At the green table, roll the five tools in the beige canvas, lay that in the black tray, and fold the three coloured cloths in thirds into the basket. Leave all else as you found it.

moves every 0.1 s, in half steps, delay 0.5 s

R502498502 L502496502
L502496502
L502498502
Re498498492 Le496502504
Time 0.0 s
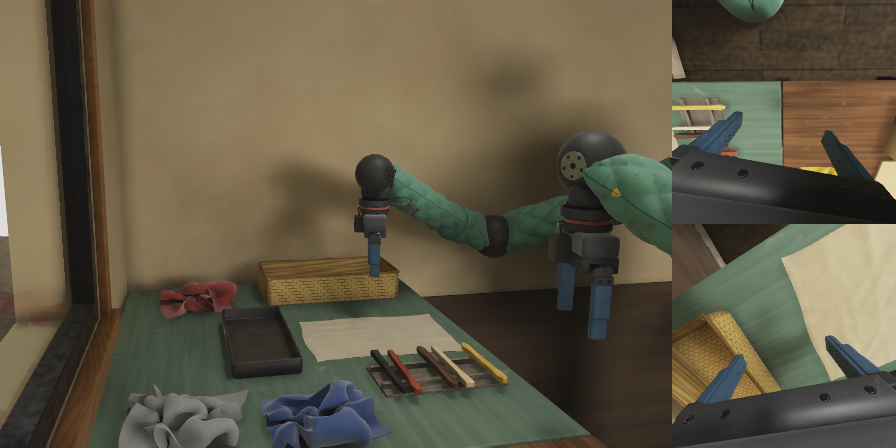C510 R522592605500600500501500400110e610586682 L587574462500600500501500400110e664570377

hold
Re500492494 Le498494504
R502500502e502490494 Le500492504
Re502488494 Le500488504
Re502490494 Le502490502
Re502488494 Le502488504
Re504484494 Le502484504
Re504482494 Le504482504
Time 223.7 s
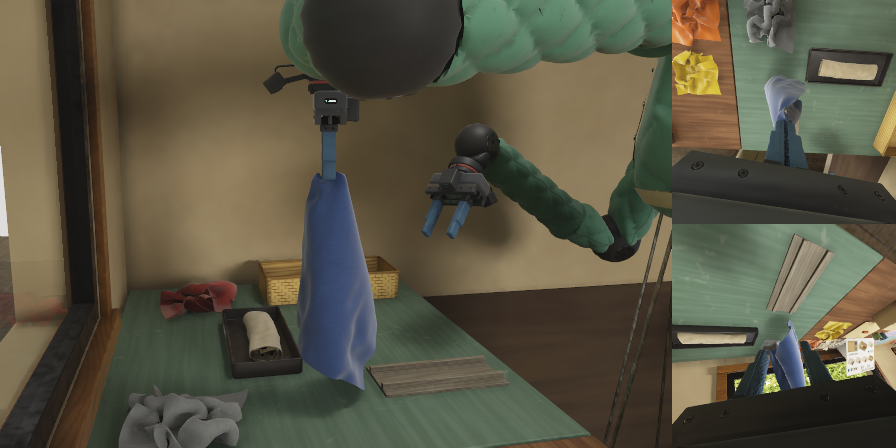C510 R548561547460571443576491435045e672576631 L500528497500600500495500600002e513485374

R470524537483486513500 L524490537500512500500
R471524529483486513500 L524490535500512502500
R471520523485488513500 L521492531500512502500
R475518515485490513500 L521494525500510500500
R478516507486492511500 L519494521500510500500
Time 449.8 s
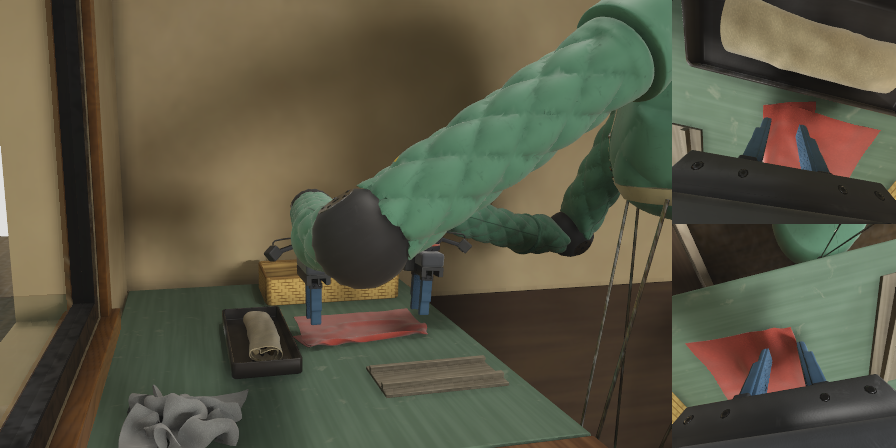C510 R545605573495600495524496403036e648576648 L490605555501600496476504597036e512538435

R493514556502500496500 L489514561
R494520552 L489518557
R496524542500500498500 L492522544
R497524528500500498500 L495522530
R499524514 L499524514
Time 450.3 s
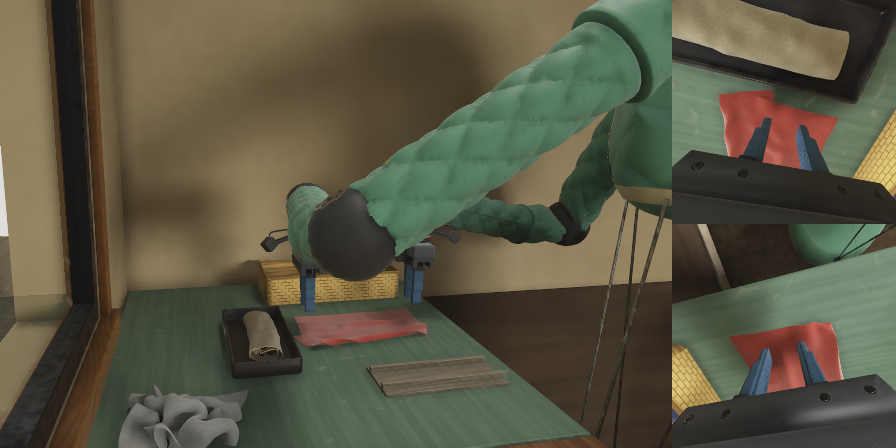C510 R542605590498600499525500403036e650571656 L486605573500600500476500597036e510540452

R500522504 L500522504
R502522500 L500522498
R502520498 L500520500
R500512498 L500512500
hold
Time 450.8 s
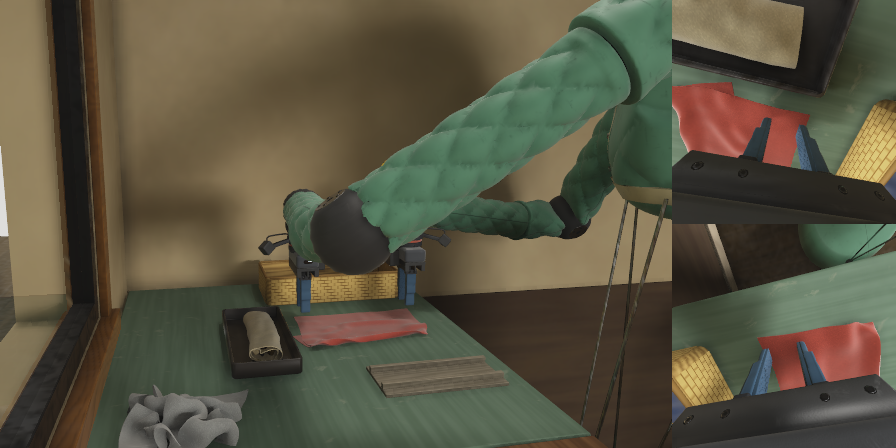C510 R541611601500600499524499403036e652569659 L483611586500600499476500597036e511542463

hold
hold
hold
hold
L502498496
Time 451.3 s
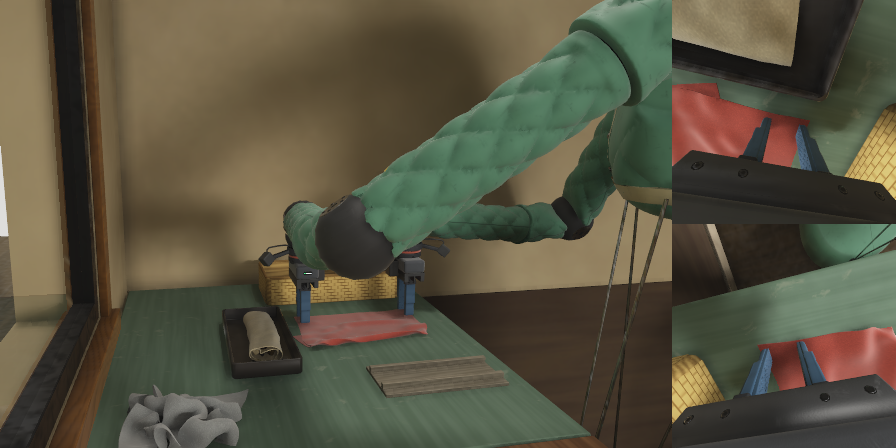C510 R541616602500600499524499403036e653569659 L483616586500600500476500597036e512543464

R500498496 L500498496
hold
L500496498
hold
R502496498
R502498498 L502500498
R502504498 L502506498
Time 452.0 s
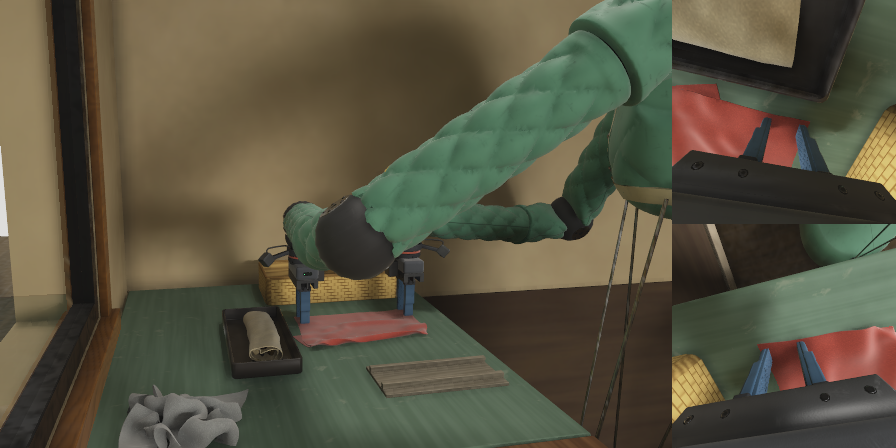C510 R540616601500600499524499403036e653569658 L483616586500600500476500597036e512543464

R500506498 L502510498
R500504498 L502510498
R500506498
hold
L502508498
R502504498500500500500
hold
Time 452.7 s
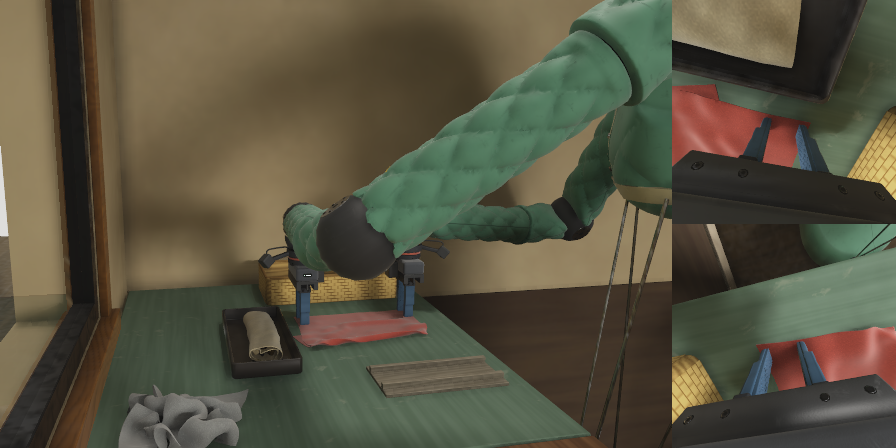C510 R540617601500600500524500403036e653569658 L483617586500600500476500597036e512544464

L502506498
R502504498500500500496 L502506498500500500496
hold
R500504498500500500496
hold
R502502498500500500496 L502504498500500500496
L502506498
R502504498500500500497
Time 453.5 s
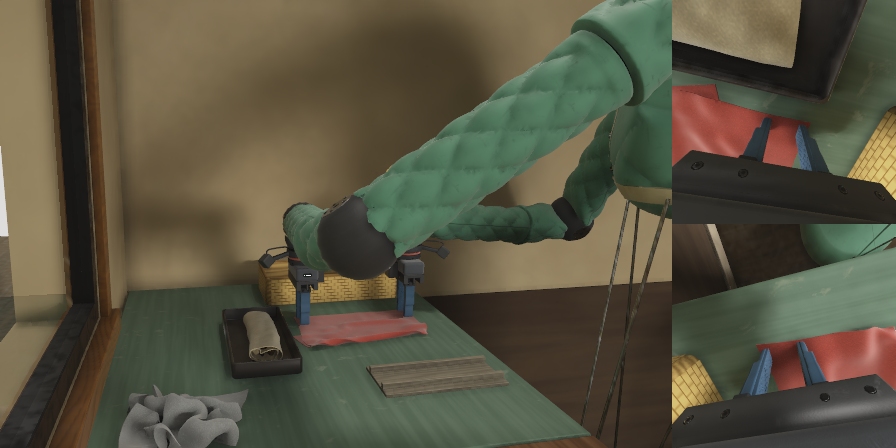C510 R540617601500600500524500403035e653570658 L483617586500600500476500597032e512544464

hold
hold
hold
hold
hold
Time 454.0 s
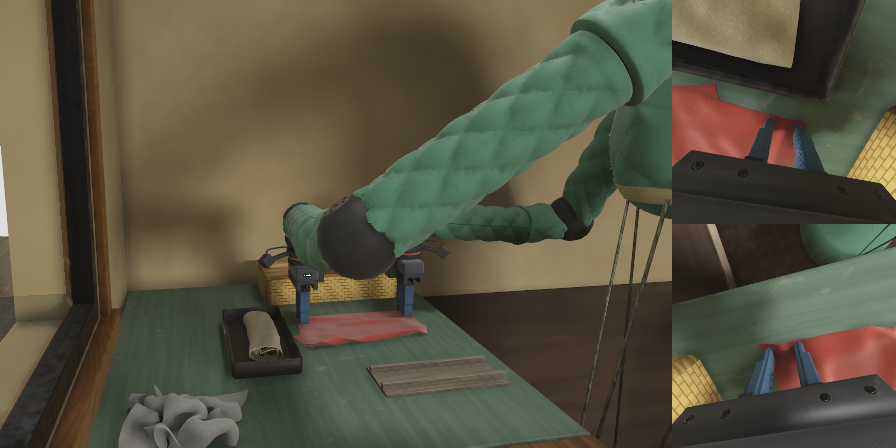C510 R540617601500600500524500403026e653570658 L483617586500600500476500597028e512544464

R502504498500500500503
hold
hold
hold
R502504498500500500497
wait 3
L502508496
hold
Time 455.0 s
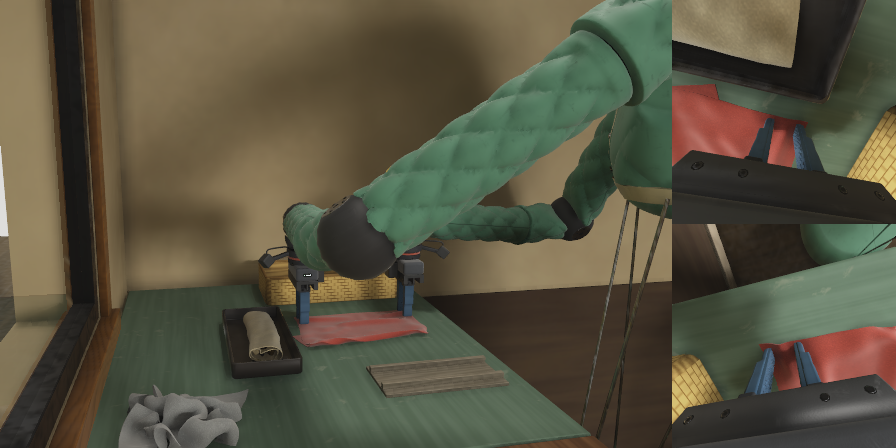C510 R540617601500600500524500403029e653570658 L483617586500600500476500597028e512544464

L502506496
R502504498500500500503
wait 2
L502508496
R502504498500500500497
hold
L502506496
hold
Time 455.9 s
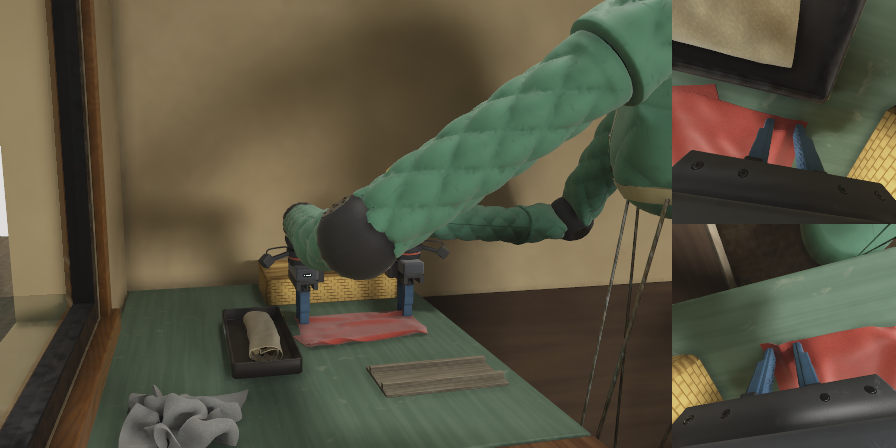C510 R540617601500600500524500403029e653570658 L483617586500600500476500597028e512544464

hold
L502508496
R502504498500500500503
hold
L502506496
R502506498500500500497
hold
R502504498 L502508496
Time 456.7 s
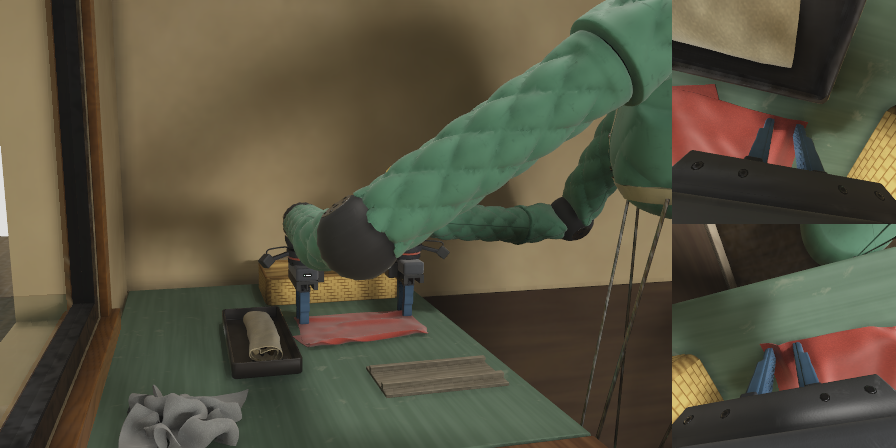C510 R540617601500600500524500403026e653570658 L483617586500600500476500597028e512544464

hold
hold
hold
L502506496
R502504498500500500503
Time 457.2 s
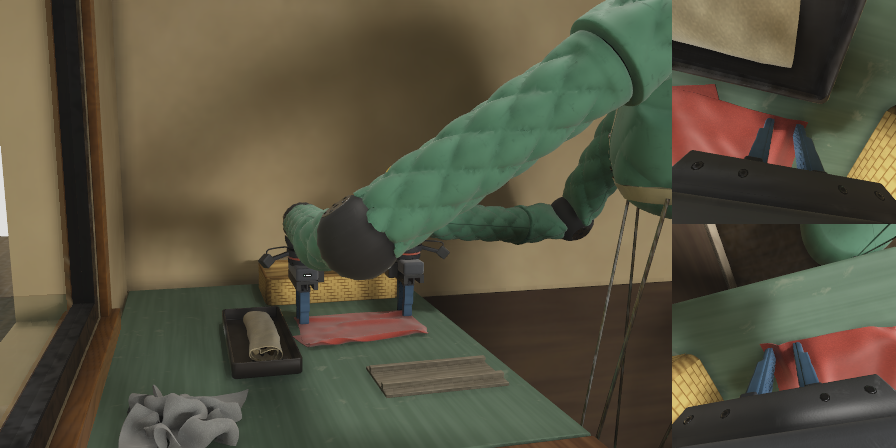C510 R540617601500600500524500403026e653570658 L483617586500600500476500597028e512544464

hold
L502508496
R502504498500500500497
L502506496
hold
hold
L502508496
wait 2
R502504498500500498503
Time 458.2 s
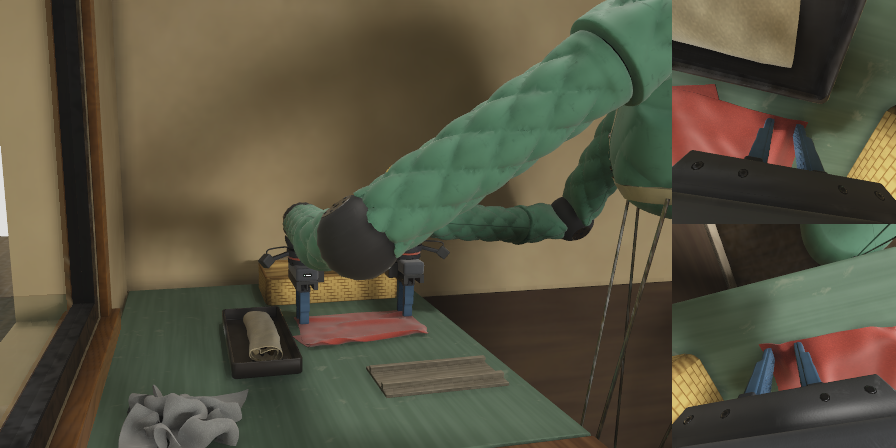C510 R540617601499600500525500403026e653570658 L483617586500600500476500597028e512544464

R502504498500500498497 L502506496500500500496
R502504498500500500500
L502508496500500500496
L502508498500500500497
hold
L502506496
R502506498500500500496 L502506496500500500496
hold
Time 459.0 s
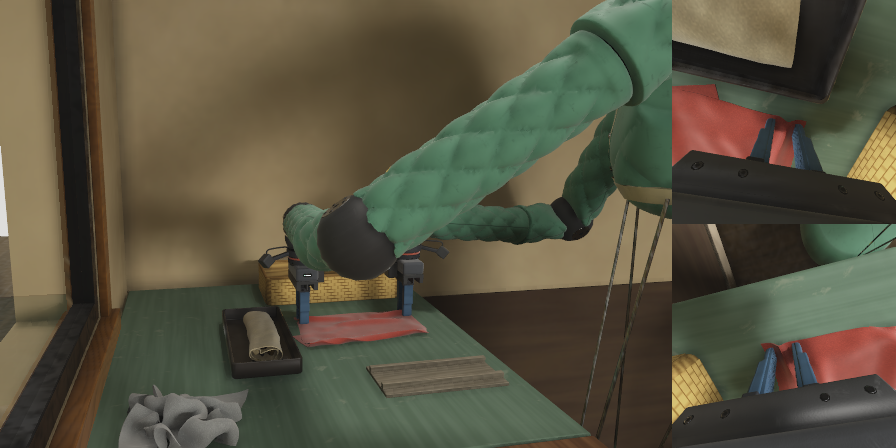C510 R540617601500600500525500403023e652570658 L483617586499600500476500597024e512544464

R504504498500500500497
L502508498
R502504498500500500496 L502508498500500500496
hold
L502506496
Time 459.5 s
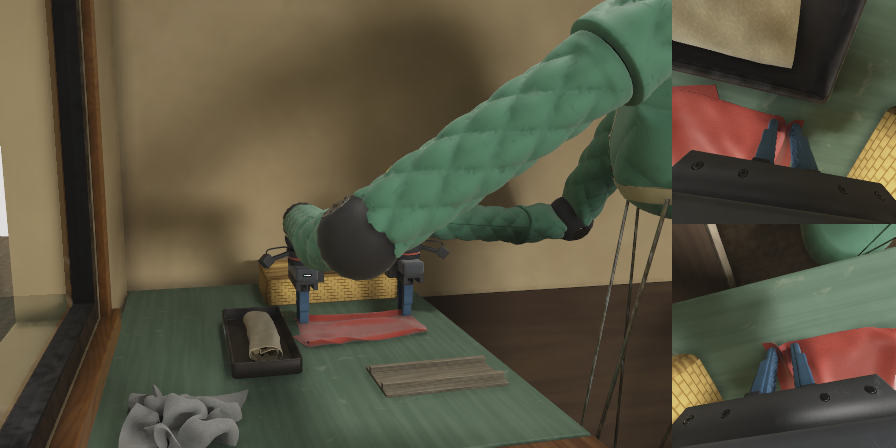C510 R540617601500600500525500403020e653570658 L483617586499600500476500597018e512544464

R502506498 L502506496500500498497
R502506498500500500496 L502506498500500498496
R502504498 L502508498500500500497
R502504498500500500497
L502506496500500500497
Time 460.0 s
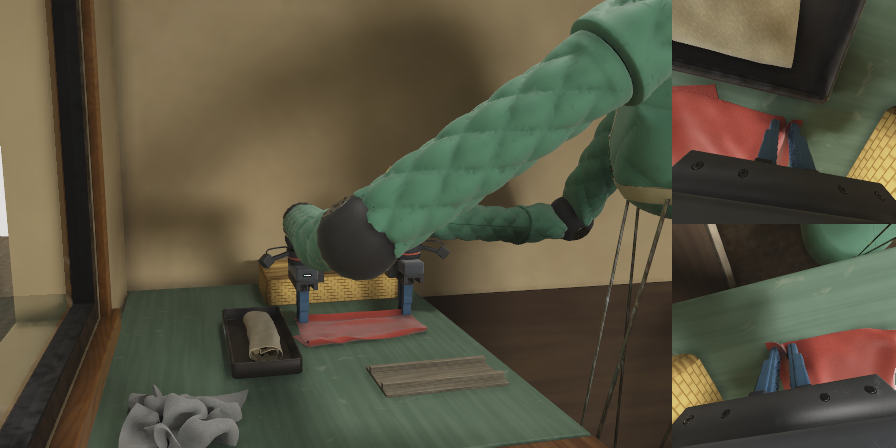C510 R540617601500600500525500403013e653570658 L483617586499600500476500597014e512544464

R502504498500502500497
L504508496500500500497
hold
R502504498500500500505
L502506496500500500505
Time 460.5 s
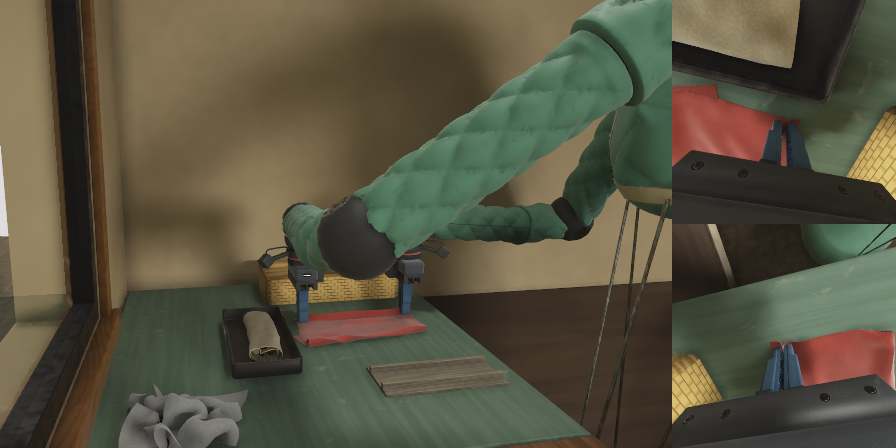C510 R540617601500600500525500403003e653570658 L483617586500600500476500597003e512544464

R502506498
hold
hold
hold
hold
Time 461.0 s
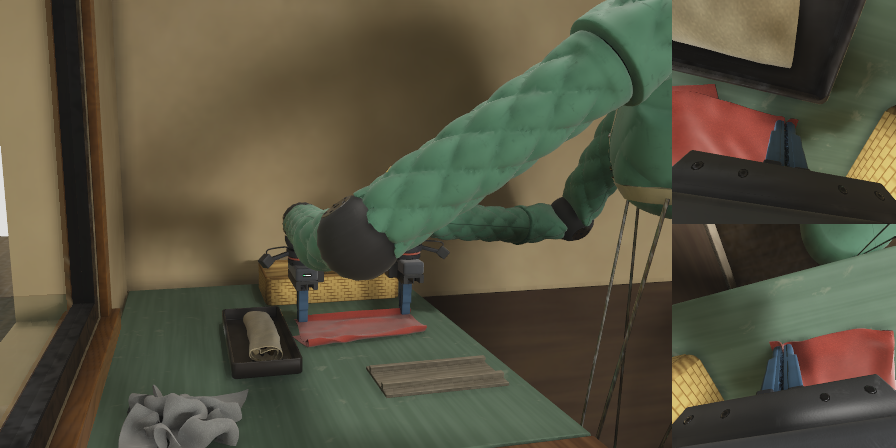C510 R540617601500600500524500403002e653570658 L483617586499600500476500597002e512544464

R504486494 L504488494
R504468490498500504500 L506470490498500498500
R503452486498500506500 L505452486
R505444482498498508500 L509442482
R507436474498500510500 L511436473
R509432468497500512500 L511434467
R510428458497500514500 L510428461
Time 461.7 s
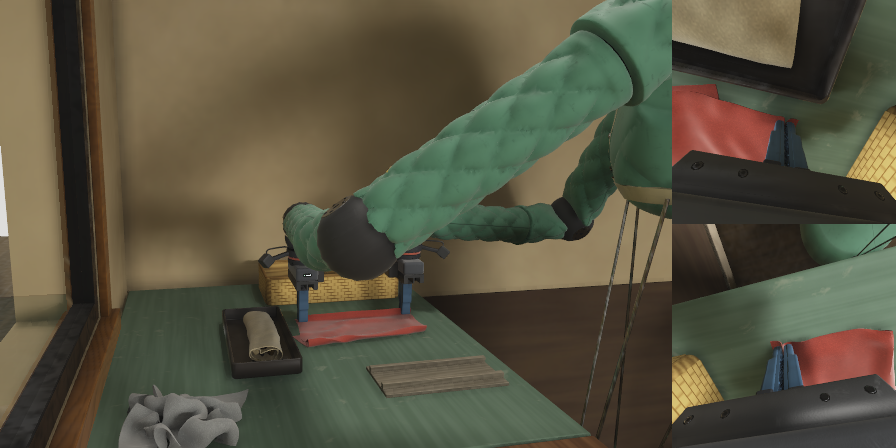C510 R540615601499600500524500403002e653570658 L483616585500600500475500597002e512543463

R510424452497500516500 L512424453
R512426447497500516500 L512424451
R514426447495500516500 L512426449
R514432449495500514500 L514430449
R514436449497500512500 L514434451
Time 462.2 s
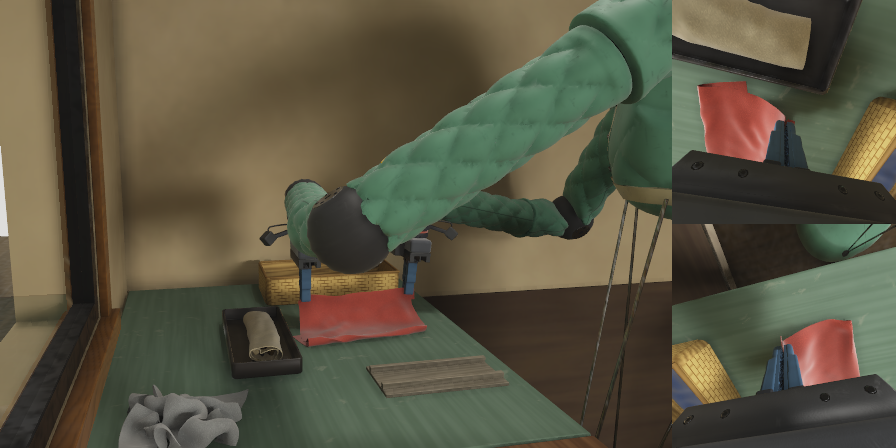C510 R542600595490599497524500403002e654569659 L485600579500600500475500597002e509538454

R514436449497500512500 L514436451
R514438447497500512500 L514438449
R514440449499500512500 L514440449
R514442447499500512500 L514444451
R514448449496500510500 L514448451
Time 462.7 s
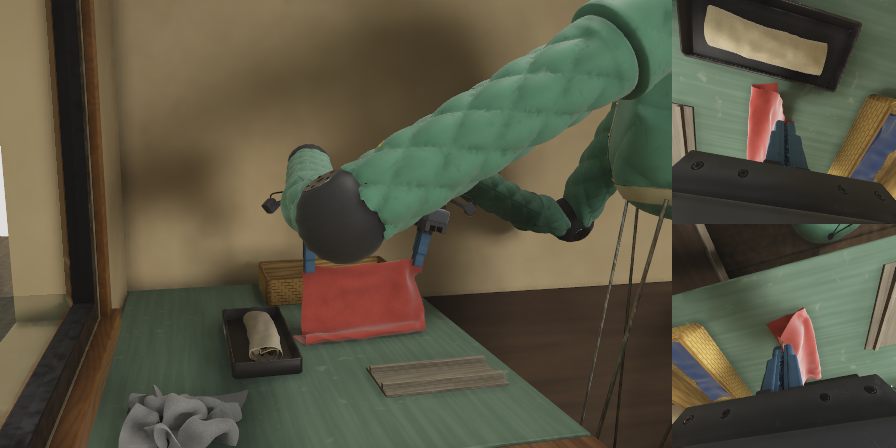C510 R545581582476597494524500403002e652571656 L488581567500600500475500597002e507531441

R514452451496498510500 L514450451
R514454449498498510500 L514452451
R516454447498500510500 L514454447
R516456447496500510500 L516456447
R516462449496500510500 L516460449
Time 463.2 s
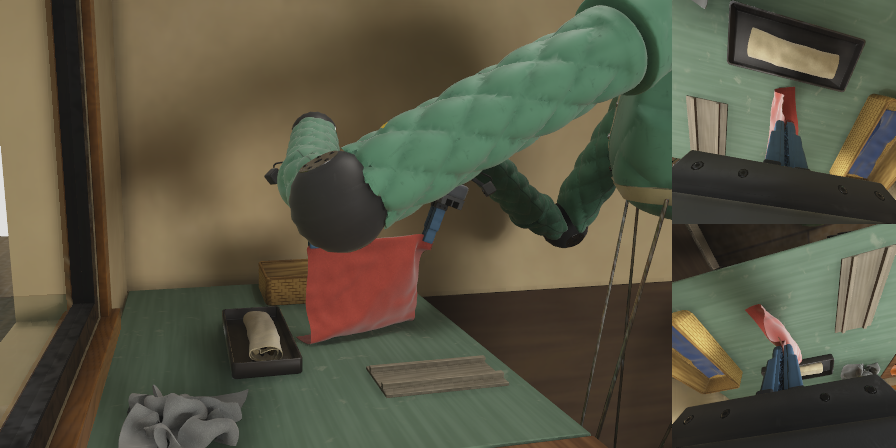C510 R548566568466594492524500403002e645574650 L491566554500600500476500597002e506525429

R514470459 L512470459
R511478471498500504500 L509480474
R505490486 L505490486
R504500496 L504498494
R504506500 L504506498
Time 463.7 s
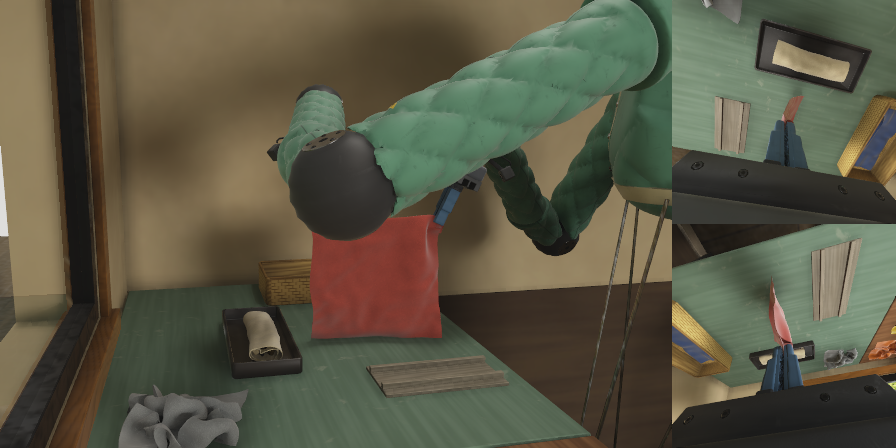C510 R551554555457590489525500403002e637577641 L495555540500600500475500597002e508518416

R504510502 L502510500
R502518508502500498500 L500518510
R499524520502500496500 L497524522
R494534536502500492500 L494534538
R490542552503500488500 L490540550
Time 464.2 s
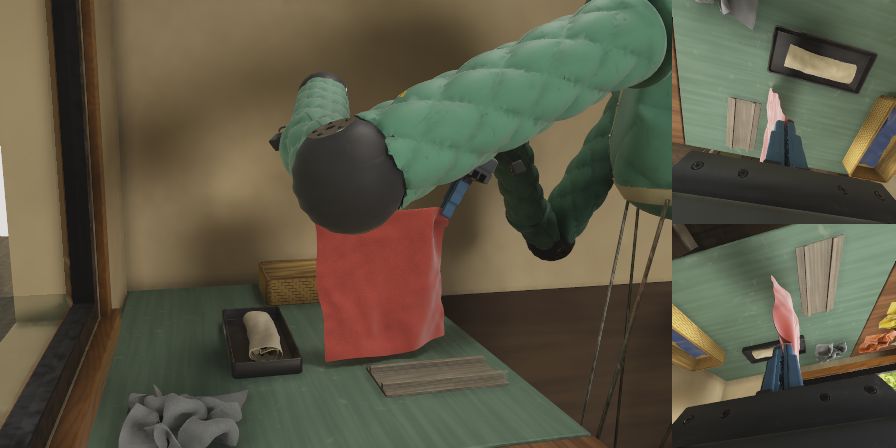C510 R552552549455589488524499403002e635578638 L496552535501600500476500597002e509517412

R489546559503500486500 L489546557
R491546556503500488500 L491546558
R490546554503500488500 L491546556
R490546552504500490500 L490544552
R490544552502500490500 L490544550
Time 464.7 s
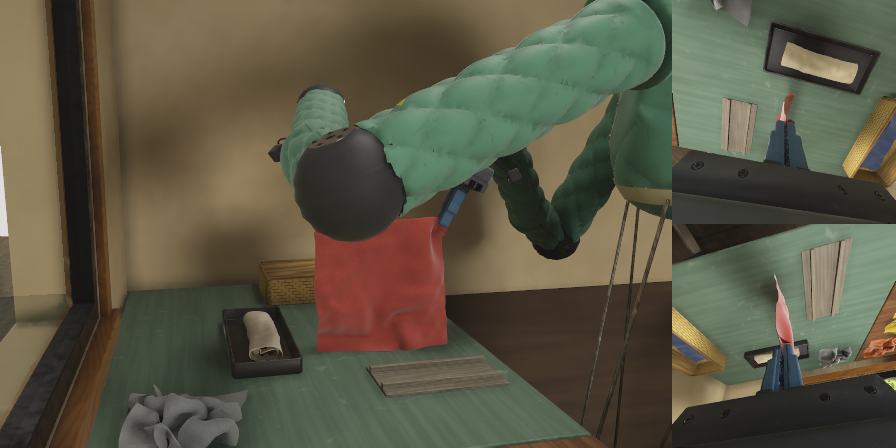C510 R551559554459591490524500403002e640577643 L495559540501600500476501597002e508521418

R491546556502500490500 L490546554
R489548557502500490500 L489546557
R489550557504500490500 L489550559
R489550559504500490500 L489550557
R489550557504500492500 L489550557
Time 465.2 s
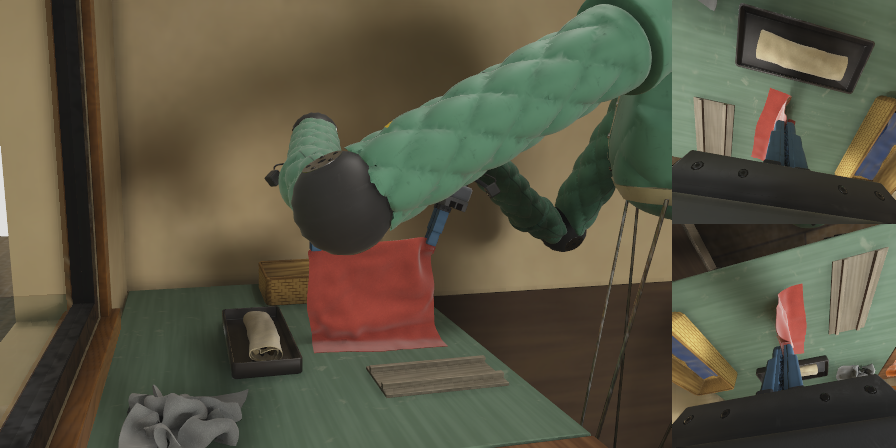C510 R548571569470595492525500403002e648574651 L491572555501600499475501597002e507528432

R489554559504500490500 L489552559
R489556559503500488500 L489554559
R487560563503500488500 L487558561
R487560561504500490500 L487560561
R489554557502500490500 L487554557
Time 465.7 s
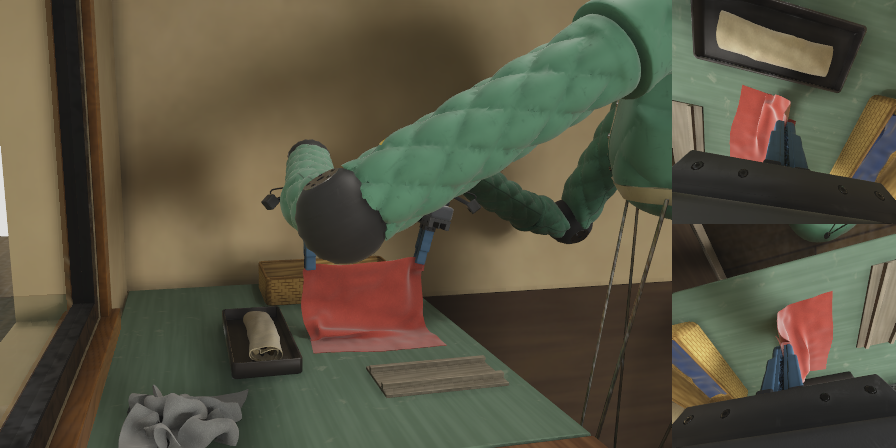C510 R544585584479598494525500403002e653570658 L487585569501600499475501597002e507534447

R490546550502500492500 L488546549
R492538544504500494500 L492536542
R492532536504500494500 L494532538
R491526532 L491528532
R491526530502500496500 L493526530
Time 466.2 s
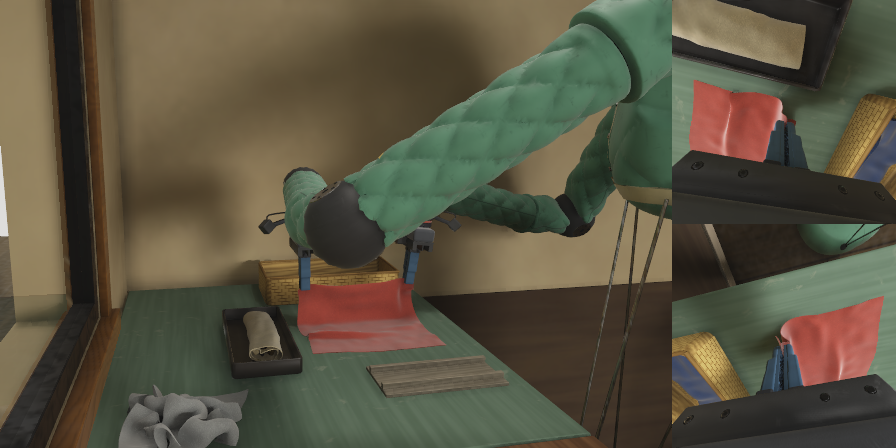C510 R540601600489599497525500403002e655567662 L484601585501600499476501597002e509540464

R493524528 L495522528
R495520524502500496500 L495520526
R497514520 L495514520
R497510514 L497508514
L498502506
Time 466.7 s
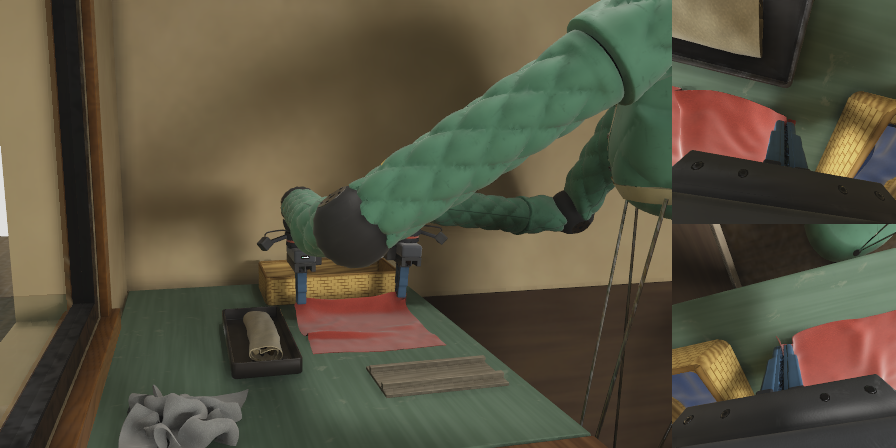C510 R538611611495600498525500403002e655565664 L481611596501600499475501597002e512542475

hold
R502498498 L500498498
hold
R502498500500500500514 L500498498500502500514
R502498498500500500511 L500496498500502500511
